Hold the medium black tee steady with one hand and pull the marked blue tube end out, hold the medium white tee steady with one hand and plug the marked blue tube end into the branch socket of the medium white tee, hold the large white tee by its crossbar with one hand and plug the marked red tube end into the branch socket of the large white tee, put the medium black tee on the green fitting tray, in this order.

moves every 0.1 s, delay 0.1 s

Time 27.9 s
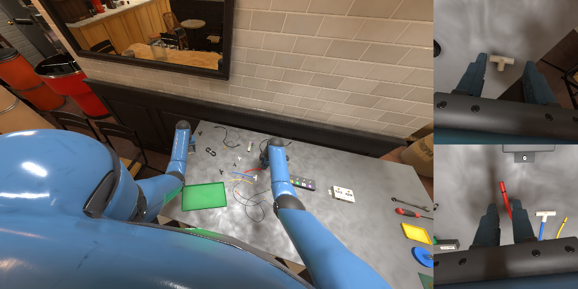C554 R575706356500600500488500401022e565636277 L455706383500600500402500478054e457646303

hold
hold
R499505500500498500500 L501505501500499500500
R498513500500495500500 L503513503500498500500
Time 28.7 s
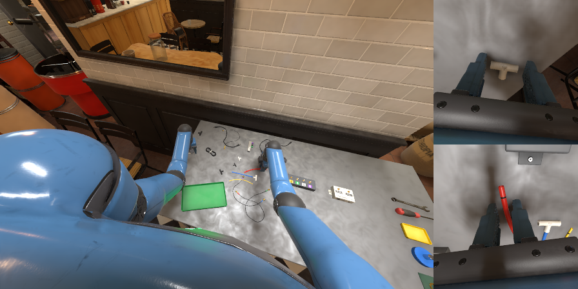C554 R574714356500600499494499400022e565635279 L456714384500600500403500476054e457645304

R500504500 L500504499
hold
hold
R500500499500500500478 L500500500500500500460
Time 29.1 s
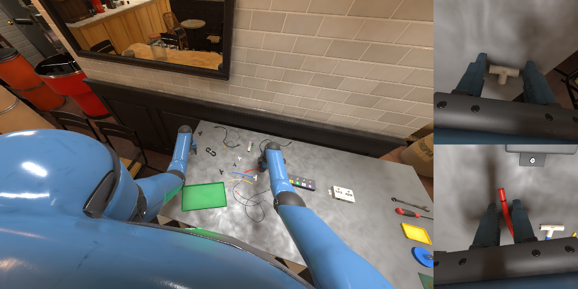C554 R574716356500600500494500400022e565634280 L456716384500600500403500476054e457645305

L500500500500500500460
R500500500 L500500500500500500460
L500499500500500500460
L500500499500500500490
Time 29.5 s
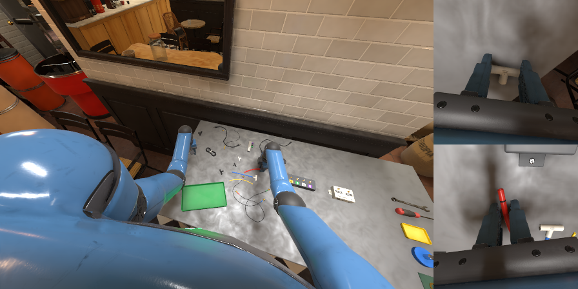C554 R574716356500600500494500400009e565634280 L456716384500600500403500476041e457645305

L500500500500500500490
L500500500500500500490
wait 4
R500493500 L500496500
R499485500500501500500 L500491499
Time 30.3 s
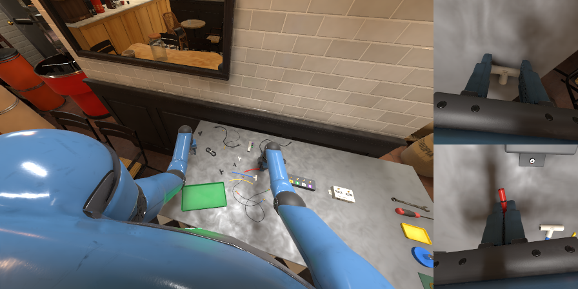C554 R574716356500600500494500400007e565634280 L456716384500600500403500476041e457645305

R494473501501504501500 L501484498
R486464502501509503500 L503478496499501499500
R474464503501518505500 L508472493498503496500
R463470505500526507500 L513470488498506493500
